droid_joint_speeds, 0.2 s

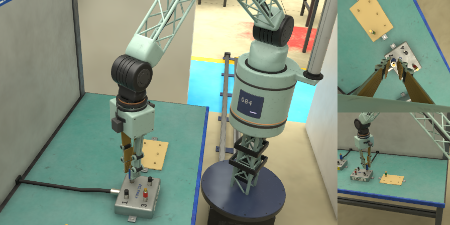R joints 2 50 83 0 47 -169, 933 -38 978, 0 0 -100, 23 97 0, 28. Torso joints 197. Base. Camera 1625 582 1771, -69 -49 -53, -60 80 5

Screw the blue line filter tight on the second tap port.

[0.00, 0.00, 0.00, 0.00, 0.00, -0.02, 0.84, 0.000, 0.000, 0.000, 0.00]
